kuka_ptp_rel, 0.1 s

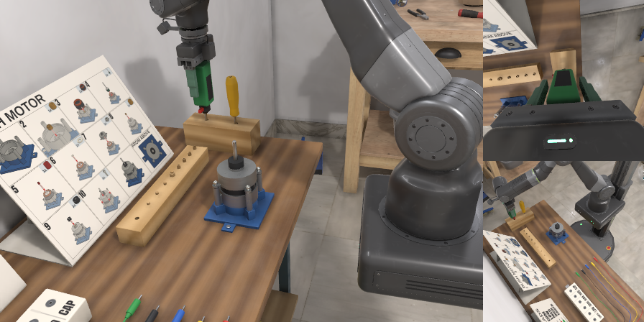R joints 24 49 63 0 68 163, 591 -304 164, 0 0 -100, -11 -99 0, 62. Torso joints 488. Camera 178 674 579, 27 -81 -52, -96 -27 -7

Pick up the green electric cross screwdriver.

PTP_REL {A1 0.05, A2 0.06, A3 -0.18, A4 0.03, A5 0.19, A6 -0.05}
GRIP(22.1)
